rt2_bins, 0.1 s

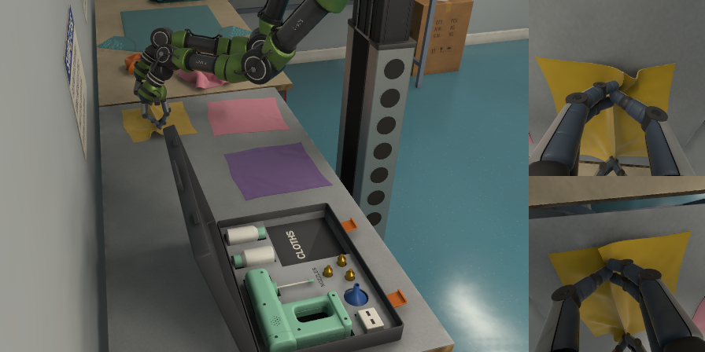R 585 -349 39, -2 0 -100, -100 -7 2, 0, tips 0 -14 143, 12 -5 144, -12 -4 144. L 574 -164 40, -2 0 -100, 100 6 -2, 0, tips 0 -1 142, 12 -6 148, -12 -10 143. Base. Camera 563 1454 884, -18 -81 -56, -98 22 0

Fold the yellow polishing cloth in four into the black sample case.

0 128 128 128 128 128 128 255 128 128 128 128 128 128 128 128 128 128 128 128 128 128 128 255 128 128 128 128 128 128 128 128 128 128 128 128
